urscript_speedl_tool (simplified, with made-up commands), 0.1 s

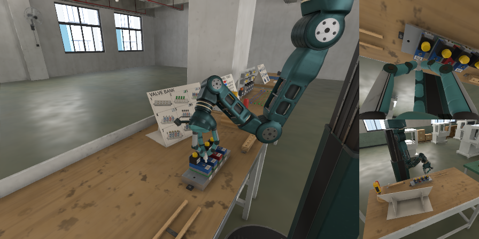R 96 366 579, 13 99 -7, 72 -5 70, 10, tips 0 -14 152, 11 7 152, -12 7 152. Base. Camera 493, 0 38 93, 100 -1 0

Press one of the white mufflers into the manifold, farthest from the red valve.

speedl(in_tool([0.049, -0.117, 0.081, -0.03, 0.42, -1.22]), a=5)
rq_move(255)
set_thumb([0.000, 0.000, 0.000])
set_index([0.000, 0.000, 0.000])
set_middle([0.000, 0.000, 0.000])
set_base([0.000, 0.000, 0.00])
